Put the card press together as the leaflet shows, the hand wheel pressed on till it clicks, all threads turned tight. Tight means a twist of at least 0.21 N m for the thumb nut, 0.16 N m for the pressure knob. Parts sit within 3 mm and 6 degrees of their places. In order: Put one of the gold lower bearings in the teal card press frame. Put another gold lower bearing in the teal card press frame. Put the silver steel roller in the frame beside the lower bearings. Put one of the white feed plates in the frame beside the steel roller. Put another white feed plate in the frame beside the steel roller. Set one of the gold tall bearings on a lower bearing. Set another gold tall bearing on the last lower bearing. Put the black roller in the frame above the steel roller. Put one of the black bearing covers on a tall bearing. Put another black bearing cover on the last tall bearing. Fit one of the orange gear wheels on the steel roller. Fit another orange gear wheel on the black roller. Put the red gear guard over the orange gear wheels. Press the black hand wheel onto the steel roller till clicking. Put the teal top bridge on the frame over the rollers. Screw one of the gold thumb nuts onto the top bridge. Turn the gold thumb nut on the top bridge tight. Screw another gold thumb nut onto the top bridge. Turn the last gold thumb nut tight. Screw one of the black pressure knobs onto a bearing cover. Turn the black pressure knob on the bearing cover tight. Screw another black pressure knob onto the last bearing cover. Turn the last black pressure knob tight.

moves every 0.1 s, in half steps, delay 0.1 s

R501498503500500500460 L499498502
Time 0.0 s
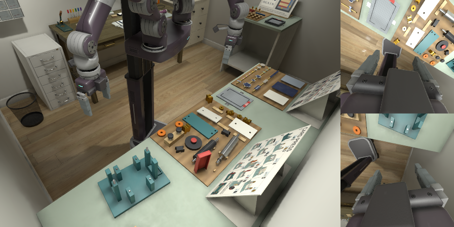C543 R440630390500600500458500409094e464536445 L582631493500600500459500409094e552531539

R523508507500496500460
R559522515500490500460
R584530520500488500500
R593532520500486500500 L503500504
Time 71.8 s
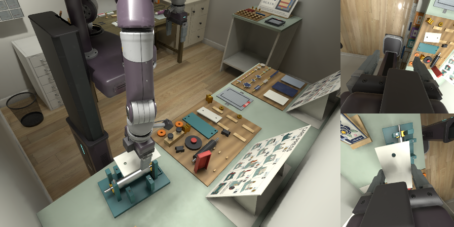C543 R481647347490599507443488581073e482527373 L514616514500600500570500428094e459517503

hold
R498502501 L498504501
R498514501e502518499 L498516501e503516500
R498530501e502534499 L500532503e503532500
R500544503e502544496 L500544503e503542500
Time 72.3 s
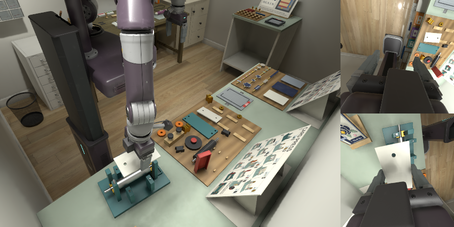C543 R481650347490599508443488581073e482531372 L514618513500600500570500428094e459521504

R500546503e501546494 L500546503e503542500
R500540500e500542497 L498542501e502540499
R500534500e500536500 L498536501e500536500
R498532501e500536500 L497534502e500536500
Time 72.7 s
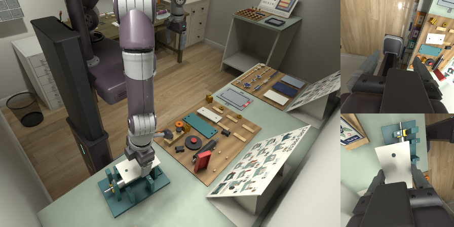C543 R481660347490599507443488581073e482540371 L514628513500600500570500428094e460530504

R498530501e501534502 L498532504e500534500
R500522503e499528506 L500524503e496530498
Re500514507 L498508501e494518499
hold
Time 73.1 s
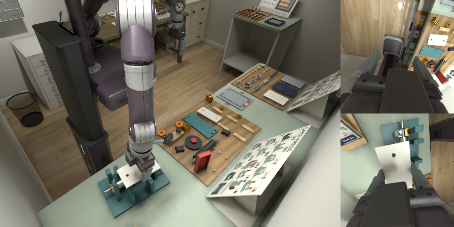C543 R481666347490599507443488581073e482546373 L514634514501600500570500428094e459536504

R497498502
hold
hold
R499544498496500498500
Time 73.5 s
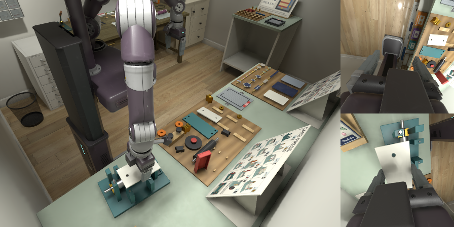C543 R481666347490599507443488581073e482546373 L514634514500600500570500428094e459536504

R498586497493502498500
R498590497492502496500
R498570497492500496500
R497538500
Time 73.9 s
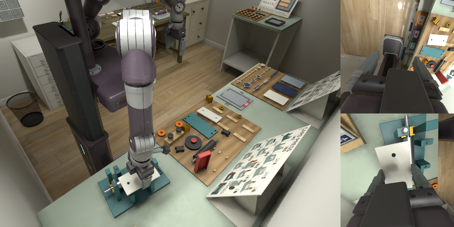C543 R481682346492600504443492582073e482559364 L514634513500600500570500428094e459536503

R498510504
hold
R500498503
hold
